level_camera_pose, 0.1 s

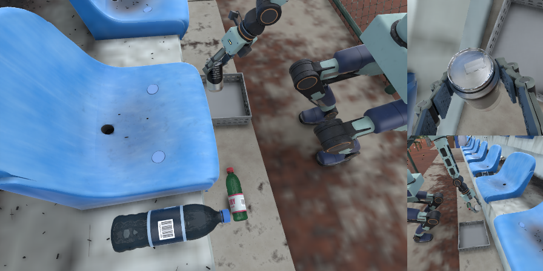R 61 610 598, -46 88 8, 71 31 63, 63. Camera 1049, 3 89 45, 100 -3 0
R515653399454588508571531563063

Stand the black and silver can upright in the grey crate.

R513664403448584514563527573061
